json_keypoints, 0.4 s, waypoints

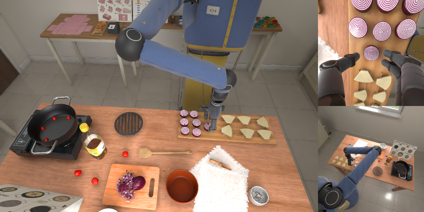R 566 14 64, 1 -1 -100, -99 -13 -1, 62, tips 0 -43 177, 15 41 178, -15 41 178. Base. Camera 1222 -150 970, -63 -13 -77, -17 98 -3
{"arm": {"points": [564.3, 14.8, 183.8, 606.1, 19.6, 64.2, 525.0, 8.6, 63.4], "thumb": [0.0, -43.0, 176.9], "index": [15.2, 41.3, 178.1], "middle": [-15.2, 41.4, 178.2]}, "base": [0.0, 0.0, 0.000]}

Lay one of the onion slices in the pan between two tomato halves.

{"arm": {"points": [564.9, 14.3, 156.2, 606.6, 19.3, 36.6, 525.6, 8.3, 35.8], "thumb": [0.0, -42.7, 176.9], "index": [15.2, 41.4, 178.2], "middle": [-15.2, 41.6, 178.2]}}
